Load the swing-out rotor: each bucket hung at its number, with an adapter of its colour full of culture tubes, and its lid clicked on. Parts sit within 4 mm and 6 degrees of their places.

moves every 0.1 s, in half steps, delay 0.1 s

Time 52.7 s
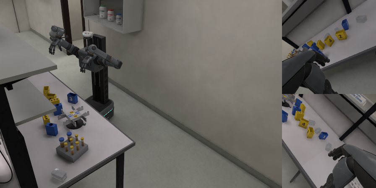C532 R288738825500600501450500414096t517487622i529606624m506607625r482607621e256730912 L374760775500600501550499587096t517513622i529394623m506393625r482393621e451767829

hold
R500498500 L500498500
R500492500e500494500 L500494500e500494500
R500486500e500486500 L500486500e501486502
R501480502e500480500 L501480502e501478502
R501474502e498474501 L501474502e500474500
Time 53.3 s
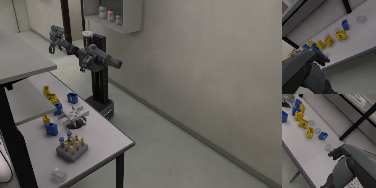C532 R288735825500600501450500414096t517487622i529606624m506607625r482607621e256727912 L374757775501600501550499587096t517513622i529394623m506393625r482393621e450764829

R500468500e498466501 L500468500e500468500
R500464500e500462500 L500462500e501460502
R500458500e502460499 L500458500e497460499
R500450500e504458499 L500452500e494460495
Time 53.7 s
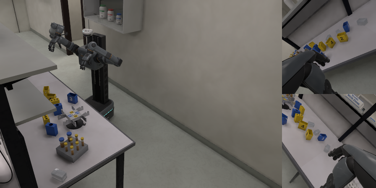C532 R288728825500600501450500414096t517487622i529606624m506607625r482607621e256719912 L374750775501600501550499587096t517513622i529394623m506393625r482393621e450756829

R500452500e504458499 L500452500e494460495
R500458500e500460500 L500458500e497462499
R500460500e500460500 L500460500e499460498
R500460500e498460501 L498458501e500460500
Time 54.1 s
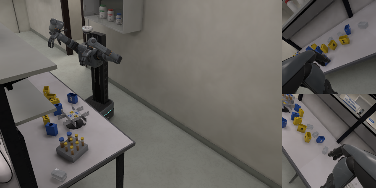C532 R288716825500600501450500413096t517487622i529606624m506607625r482607621e257710912 L374739775501600501550499587096t517513622i529394623m506393625r482393621e450747828

R501460502e498460501 L498460501e500458500
R501460502e498460501 L500460500e503458501
R500460500e500458500 L501458502e501458502
R500458500e500458500 L501456502e500458500
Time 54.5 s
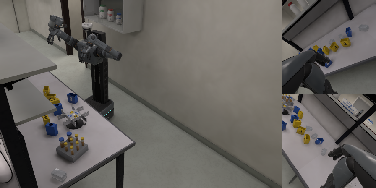C532 R288709825500600501450500414096t517487622i529606624m506607625r482607621e257701912 L374731775501600501550499587096t517513622i529394623m506393625r482393621e450738828

R500456500e500458500 L500456500e500458500
R500458500e500458500 L500460500e500458500
R500458500e500458500 L500460500e500460500
R500460500e498458501 L500458500e500458500
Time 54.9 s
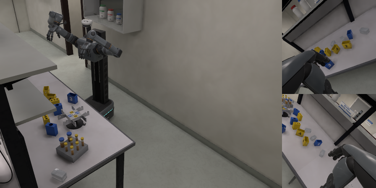C532 R288699825500600501450500414096t517487622i529606624m506607625r482607621e257691911 L374721775501600501550499587096t517513622i529394623m506393625r482393621e450728828

R500458500e498458501 L500456500e500456500
R498454501e500456500 L500456500e500456500
R499452503e503456501 L500454500e500456500
R501460502e501460502 L500460500e501460502
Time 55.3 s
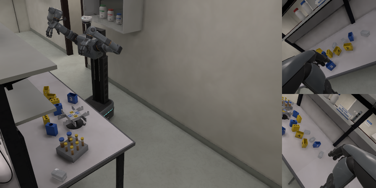C532 R288689825500600501450500414096t517487622i529606624m506607625r482607621e257681912 L374712775501600501550499587096t517513622i529394623m506393625r482393621e449719828

R500464500e498462501 L501462502e501462502
R500460500e500460500 L500458500e500460500
R500458500e500460500 L500458500e499460498
R500460500e500460500 L500462500e500460500
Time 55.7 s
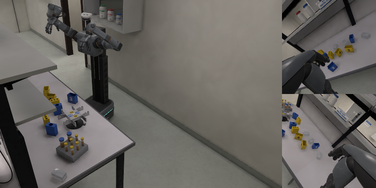C532 R288680825500600501450500414096t517487622i529606624m506607625r482607621e257673912 L374703775501600501550499587096t517513622i529394623m506393625r482393621e449710828

R500462500e498460501 L498462501e503460501
R500460500e498458501 L500458500e501458502
R500458500e500458500 L501456502e500456500
R501456502e500458500 L501456502e500458500
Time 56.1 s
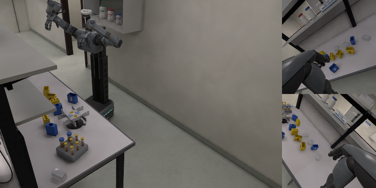C532 R288672825500600501450500414096t517487622i529606624m506607625r482607621e257664912 L374694775501600501550499587096t517513622i529394623m506393625r482393621e450701828

R501456502e500458500 L500458500e500458500
R500458500e500458500 L500458500e500458500
R500460500e500458500 L500460500e500458500
R500458500e500458500 L500458500e500458500
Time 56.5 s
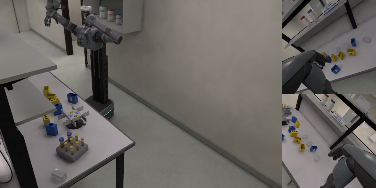C532 R288662825500600501450500414096t517487622i529606624m506607625r482607621e257654912 L374684775501600501550499587096t517513622i529394623m506393625r482393621e450691828

R500456500e500458500 L500456500e500458500
R500458500e500458500 L500458500e500458500
R501458502e500458500 L500458500e500458500
R501458502e500458500 L501458502e500458500
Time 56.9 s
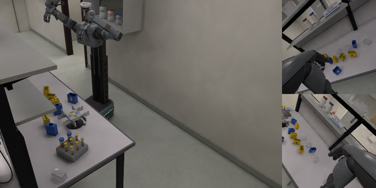C532 R288653825500600501450500414096t517487622i529606624m506607625r482607621e257645912 L374675775501600501550499587096t517513622i529394623m506393625r482393621e450682828

R500458500e500458500 L501458502e500458500
R500458500e500458500 L500458500e500458500
R500462500e498460501 L500462500e503458501
R500468500e497462503 L498468501e506458505
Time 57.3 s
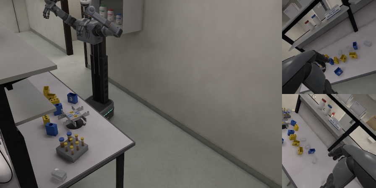C532 R288643825500600501450500414096t517487622i529606624m506607625r482607621e257636912 L374666775501600501550499587096t517513622i529394623m506393625r482393621e450673828

R498474501e497466503 L498474501e506464506
R500478500e498476501 L500478500e503474503
R500486500e500486500 L501486502e500486500
R500492500 L500492500e500494500
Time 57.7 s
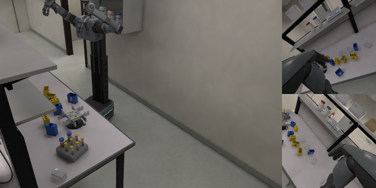C532 R288638825500600501450500414096t517487622i529606624m506607625r482607621e256630912 L374660775500600501550499587096t517513622i529394623m506393625r482393621e451667829

Le500498500
hold
hold
hold
R501488502e500488500 L501488502e500490500
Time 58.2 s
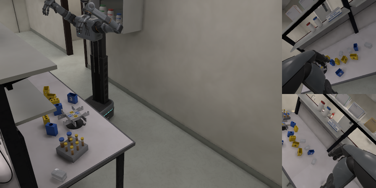C532 R288638825500600501450500414096t517487622i529606624m506607625r482607621e256630912 L374660775500600501550499587096t517513622i529394623m506393625r482393621e451666829

R501470502e500472500 L501470502e500472500
R501456502e502460499 L500456500e497460497
R501450502e503458497 L500450500e494460495
R500452500e503458497 L501452502e494460495
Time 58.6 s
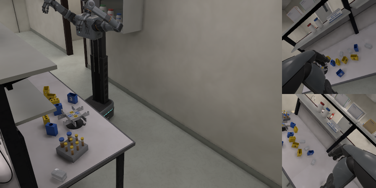C532 R288631825500600501450500414096t517487622i529606624m506607625r482607621e257622912 L374653775501600501550499587096t517513622i529394623m506393625r482393621e450659828

R500460500e500460500 L500460500e500462500
R500472500e495464504 L500472500e506462506
Re494480502 L500488500e506476506
hold
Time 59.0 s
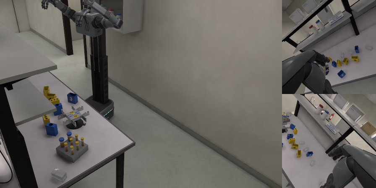C532 R288623825500600501450500414096t517487622i529606623m506607625r482607621e256615912 L374645775500600501550499587096t517513622i529394623m506393625r482393621e451652829

hold
hold
hold
hold
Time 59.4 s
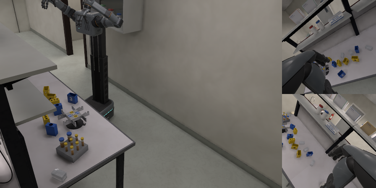C532 R288623825500600501450500414096t517487622i529606623m506607625r482607621e256615912 L374645775501600501550499587096t517513622i529394623m506393625r482393621e451652829

Rr500498500
Rr502475501
Rr505446485
Rr504442459
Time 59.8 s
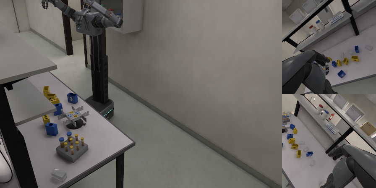C532 R288623825500600501450500414096t517487622i529606623m506607625r485577620e256615912 L374645775501600501550499587096t517513622i529394623m506393625r482393621e451652829

Rr502463447
Rr500487467
hold
Rr500500495
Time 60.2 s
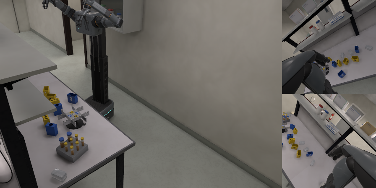C532 R288623825500600501450500414096t517487622i529606623m506607625r487539571e256615912 L374645775501600501550499587096t517513622i529394623m506393625r482393621e451652829

Rr500501496
R503502497499500498500
R510506493498498492500
R521512485496496487500
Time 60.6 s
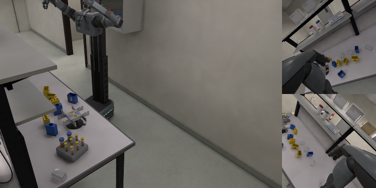C532 R289624824502600500450501413096t517487622i529606623m506607625r487540567e256616911 L374645775501600501550499587096t517513622i529394623m506393625r482393621e451652829

R531520478493496479500
R542524472491496471500
R551526469490496461500e488522489
R563524466492496452500e486526488
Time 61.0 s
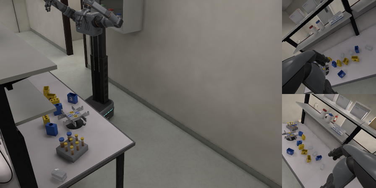C532 R299629818523597494454506411096t517487622i529606623m506607625r487540567e253620909 L374645775501600501550499587096t517513622i529394623m506393625r482393621e451652829

R572522467492498442500e482534483
R578516469494502433500e478542484
R582506475497504423500e478548484
R581494477502508411500e476556484
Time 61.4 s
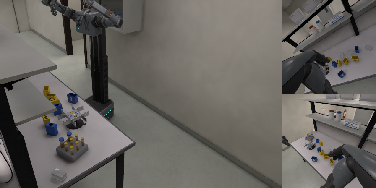C532 R318631811566574490460523411096t517487622i529606623m506607625r487540567e250628905 L374645775501600501550499587096t517513622i529394623m506393625r482393621e451652829

R574482481509512401500e474564485
R561470487519516392500e473570487
R543460489528518382500e474576491
R519452488539518375500
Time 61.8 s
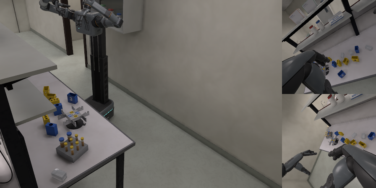C532 R333623807599506484484559421096t517487622i529606623m506607625r487540567e244643902 L374645775501600501550499587096t517513622i529394623m506393625r482393621e451652829

R490452486552518369500
R459462483560518364500
R428482478568516360500
R401508472573514358500
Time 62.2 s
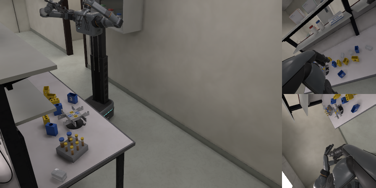C532 R324612802559432456547573451096t517487622i529606623m506607625r487540567e240662903 L374645775500600501550499587096t517513622i529394623m506393625r482393621e451652829

R384538469578514359500
R374572472580514358500
R370606478578518359500
R369638484576522361500e504586547
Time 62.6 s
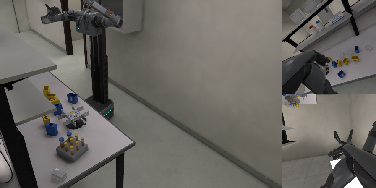C532 R291631794472462412595503469096t517487622i529606623m506607625r487540567e239683910 L374645775500600501550499587096t517513622i529394623m506393625r482393621e451652829

R375662497572528369500e504570553
R380676512568536376500e505556555
R392682529564542384500e505548557
R407678545560546396500e503536558
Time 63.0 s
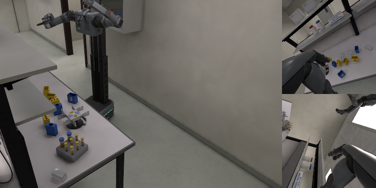C532 R267667797451537421565454439096t517487622i529606623m506607625r487540567e240696923 L374645775500600501550499587096t517513622i529394623m506393625r482393621e451652829

R424668559555550408500e503524556
R436654570552552417500e503516551
R448638575547552429500e502512547
R460622575540550441500e502508541
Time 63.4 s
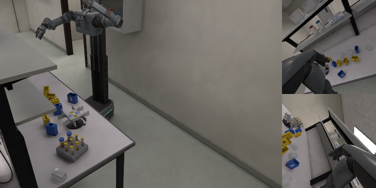C532 R252707815473590466499465407096t517487622i529606623m506607625r487540567e241700934 L374645775501600501550499587096t517513622i529394623m506393625r482393621e451652829

R471602574537548451500e501504535
R478584570534542460500e501500531
R483566560527536471500e501500525
R488550550523530478500e502500518
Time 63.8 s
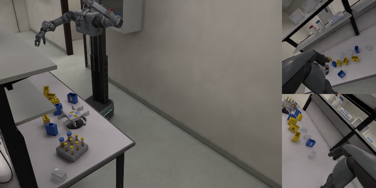C532 R249724830494600493463491407096t517487622i529606623m506607625r487540567e241701942 L374645775501600501550499587096t517513622i529394623m506393625r482393621e451652829

R493536538518522484500e500500515
R495524525512514490500
R497512511505506496500
R499502504502502499500
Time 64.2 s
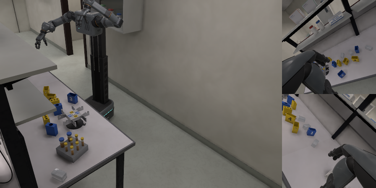C532 R248729835500600500455500411096t517487622i529606623m506607625r487540567e241701944 L374645775501600501550499587096t517513622i529394623m506393625r482393621e451652829

hold
hold
hold
Re506512498
Re519538492
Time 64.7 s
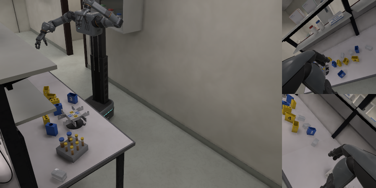C532 R248729835500600500455500411096t517487622i529606623m506607625r487540567e242702944 L374645775501600501550499587096t517513622i529394623m506393625r482393621e451652829

Re532556488
Re539562484
Re542560481
R502502499e545558478
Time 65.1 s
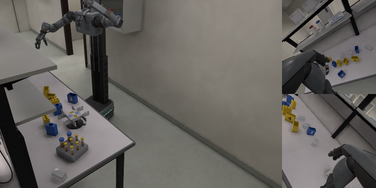C532 R248728835500600500455500411096t517487622i529606623m506607625r487540567e250715940 L374645775501600501550499587096t517513622i529394623m506393625r482393621e451652829

Re549554474
Re540540479
hold
hold
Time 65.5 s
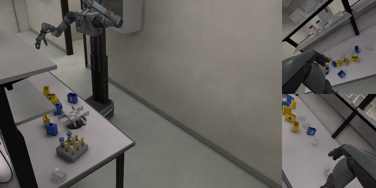C532 R248729835500600500455500411096t517487622i529606623m506607625r487540567e258723936 L374645775501600501550499587096t517513622i529394623m506393625r482393621e451652829

hold
hold
B502500505
B506500515
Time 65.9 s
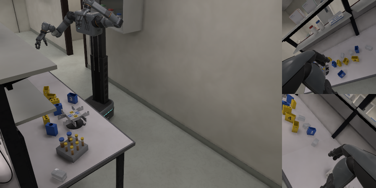C532 R248729835500600500455500411096t517487622i529606623m506607625r487540567e257723936 L374645775501600501550499587096t517513622i529394623m506393625r482393621e451652829

B511500527
L503502495 B516501537
R502502493 B520501545
B523501553
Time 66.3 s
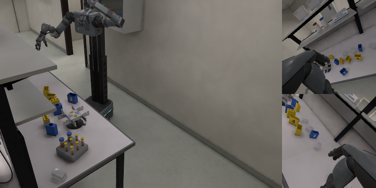C532 R254728820500600500463500407096t517487622i529606623m506607625r487540567e254723919 L385645772501600501542499591096t517513622i529394623m506393625r482393621e458652833

B526501559
B529502566
R502498499 L503498501 B531502571
L504500499 B532502575
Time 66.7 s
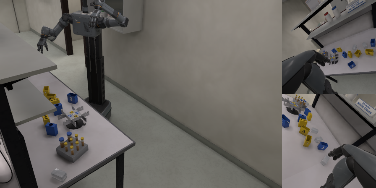C532 R271729790500600500481500402096t517487622i529606623m506607625r487540567e252723885 L409645768500600501524499597096t517513622i529394623m506393625r482393621e469652842

B533503577
B534503579
B535503577
R503500501 B534503574
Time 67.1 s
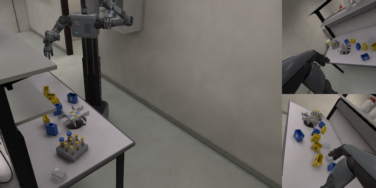C532 R301729758500600500505500400096t517487622i529606623m506607625r487540567e260723846 L440645769500600501500499600096t517513622i529394623m506393625r482393621e480652856

B532502572
B530502567
B527502562
B524502556
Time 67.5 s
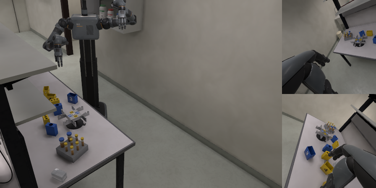C532 R333729735500600500526500404096t517487622i529606623m506607625r487540567e274723813 L467645776500600501478499598096t517513622i529394623m506393625r482393621e487652870

B521502548
R497498503 B518501538
L496498501 B513501529
B509501519
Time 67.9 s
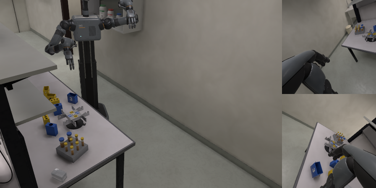C532 R357729725499600500540500408096t517487622i529606623m506607625r487540567e285723795 L484645784499600501465499594096t517513622i529394623m506393625r482393621e490652878

B504501511
R493498504 L494498502
R495498504
hold
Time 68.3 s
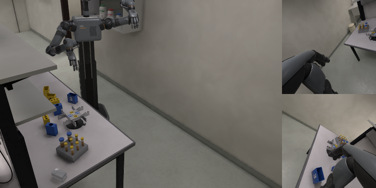C532 R360729723500600500542500409096t517487622i529606623m506607625r487540567e286723793 L486645786500600501462499593096t517513622i529394623m506393625r482393621e490652879

hold
hold
hold
hold
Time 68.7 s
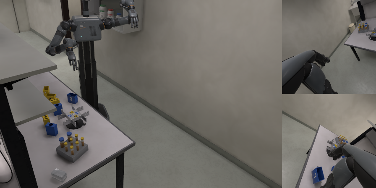C532 R361729723500600500542500409096t517487622i529606623m506607625r487540567e287723793 L486645786500600501462499593096t517513622i529394623m506393625r482393621e490652879

hold
R496500501t500501500 B500500500
R485508498t500506502i499494501m500494500
R467520496t500511502i499489501m500488500
